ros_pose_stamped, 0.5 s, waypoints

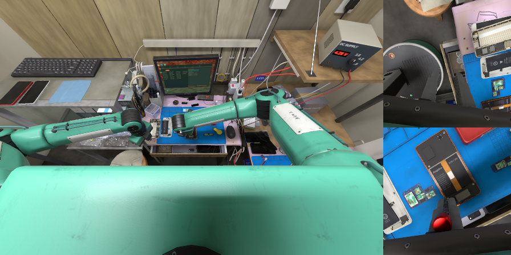R 488 37 65, 27 -9 -96, -33 -94 0, 6. L 395 237 136, 0 1 -100, 91 -42 -1, 27. Base. Head 0 60. Camera 122 2 766, 50 0 -87, 0 -100 0
right_pose: {position: {x: 0.4885, y: 0.0366, z: 0.0646}, orientation: {x: 0.975, y: -0.166, z: 0.144, w: 0.024}}
right_gripper: {position: 0.0060}
left_pose: {position: {x: 0.3949, y: 0.2367, z: 0.1358}, orientation: {x: -0.842, y: -0.540, z: 0.000, w: 0.003}}
left_gripper: {position: 0.0268}
base: {forward: 0.0000, left: 0.0000, turn_left: 0.000}
head: {pan: -0.001, tilt: 1.049}

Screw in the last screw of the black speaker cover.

right_pose: {position: {x: 0.4886, y: 0.0333, z: 0.0624}, orientation: {x: 0.946, y: 0.292, z: 0.137, w: -0.033}}
right_gripper: {position: 0.0000}
left_pose: {position: {x: 0.3949, y: 0.2370, z: 0.1358}, orientation: {x: -0.842, y: -0.540, z: 0.000, w: 0.003}}
base: {forward: 0.0000, left: -0.0001, turn_left: 0.000}
